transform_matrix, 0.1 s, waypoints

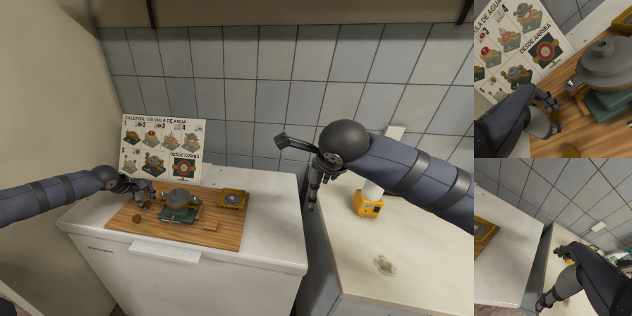R 560 5 222, 0 0 -100, 100 0 0, 96, tips 15 -12 123, 21 106 124, 4 106 125, -13 107 122, -28 104 102. L 476 561 37, 0 0 -100, -97 -23 0, 22, tips 15 -24 125, 24 -61 126, 7 -62 126, -10 -40 66, -21 -39 59. Base. Camera 132 37 553, 78 35 -52, 40 -92 0
right matrix: 0.000 1.000 0.000 0.560 1.000 0.000 0.000 0.005 0.000 0.000 -1.000 0.222; gripper: 0.096; thumb: 0.015 -0.012 0.123; index: 0.021 0.106 0.124; middle: 0.004 0.106 0.125; ring: -0.013 0.107 0.122; little: -0.028 0.104 0.102
left matrix: 0.229 -0.973 0.004 0.476 -0.974 -0.229 0.000 0.561 0.001 -0.004 -1.000 0.037; gripper: 0.022; thumb: 0.015 -0.024 0.125; index: 0.024 -0.061 0.126; middle: 0.007 -0.062 0.126; ring: -0.010 -0.040 0.066; little: -0.021 -0.039 0.059
base: 0.000 0.000 0.000

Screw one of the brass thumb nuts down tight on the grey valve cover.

right matrix: 0.000 1.000 0.000 0.561 1.000 0.000 0.000 0.005 0.000 0.000 -1.000 0.222
left matrix: 0.229 -0.973 -0.004 0.476 -0.973 -0.229 -0.003 0.561 0.002 0.005 -1.000 0.038; gripper: 0.008; thumb: 0.016 -0.034 0.123; index: 0.023 -0.059 0.124; middle: 0.006 -0.059 0.124; ring: -0.010 -0.040 0.065; little: -0.021 -0.039 0.058
